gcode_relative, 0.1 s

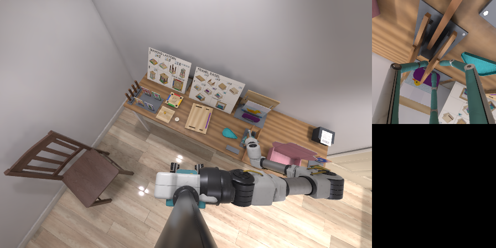R 406 -491 81, 59 -25 -77, 39 92 0, 36, tips 0 -25 200, 21 12 200, -21 12 200. Base. Camera 28 -9 1235, 36 3 -93, 6 -100 -1

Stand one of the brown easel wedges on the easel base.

G91 G1 X4.0 Y-2.5 Z-4.9
